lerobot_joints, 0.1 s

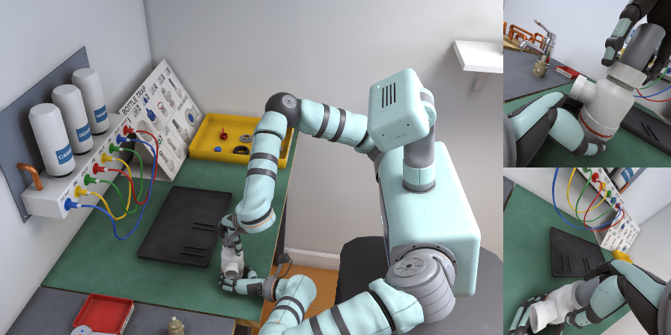R joints 123 25 -101 96 -129 114 -74, 491 -7 123, 1 -1 -100, 62 -79 1, 58, tips 13 4 105, 18 74 105, 3 74 106. L joints 73 38 -100 117 125 100 -22, 487 -3 17, 54 -78 -32, -83 -56 0, 49, tips 13 -9 105, 18 -70 105, 3 -71 105. Torso joints 182. Base. Camera 343 818 991, 9 -80 -60, -99 -11 0
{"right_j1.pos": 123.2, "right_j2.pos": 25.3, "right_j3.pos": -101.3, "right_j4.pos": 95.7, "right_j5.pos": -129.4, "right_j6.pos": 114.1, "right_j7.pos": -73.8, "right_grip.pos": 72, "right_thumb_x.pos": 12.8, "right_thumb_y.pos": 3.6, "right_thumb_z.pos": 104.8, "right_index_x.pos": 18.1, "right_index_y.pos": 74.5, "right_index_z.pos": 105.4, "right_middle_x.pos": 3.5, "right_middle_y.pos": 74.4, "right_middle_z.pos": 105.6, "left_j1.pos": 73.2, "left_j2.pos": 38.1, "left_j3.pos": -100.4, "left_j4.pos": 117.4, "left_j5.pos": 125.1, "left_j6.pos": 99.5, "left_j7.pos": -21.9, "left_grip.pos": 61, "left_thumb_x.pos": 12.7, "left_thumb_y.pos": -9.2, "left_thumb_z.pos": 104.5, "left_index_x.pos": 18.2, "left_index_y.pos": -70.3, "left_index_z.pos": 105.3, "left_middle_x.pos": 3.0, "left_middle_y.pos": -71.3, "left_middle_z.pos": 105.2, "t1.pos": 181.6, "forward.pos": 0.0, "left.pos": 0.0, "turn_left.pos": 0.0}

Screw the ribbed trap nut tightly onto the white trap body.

{"right_j1.pos": 122.7, "right_j2.pos": 32.8, "right_j3.pos": -101.2, "right_j4.pos": 107.8, "right_j5.pos": -135.9, "right_j6.pos": 99.1, "right_j7.pos": -83.8, "right_grip.pos": 72, "right_thumb_x.pos": 12.9, "right_thumb_y.pos": 3.4, "right_thumb_z.pos": 104.8, "right_index_x.pos": 18.1, "right_index_y.pos": 74.7, "right_index_z.pos": 105.4, "right_middle_x.pos": 3.5, "right_middle_y.pos": 74.6, "right_middle_z.pos": 105.6, "left_j1.pos": 73.2, "left_j2.pos": 38.0, "left_j3.pos": -100.5, "left_j4.pos": 117.3, "left_j5.pos": 125.0, "left_j6.pos": 99.5, "left_j7.pos": -21.9, "left_grip.pos": 42, "left_thumb_x.pos": 15.0, "left_thumb_y.pos": -43.3, "left_thumb_z.pos": 95.5, "left_index_x.pos": 16.8, "left_index_y.pos": -48.4, "left_index_z.pos": 101.4, "left_middle_x.pos": 3.3, "left_middle_y.pos": -59.5, "left_middle_z.pos": 103.3, "t1.pos": 181.9, "forward.pos": -0.1, "left.pos": 0.0, "turn_left.pos": 0.0}
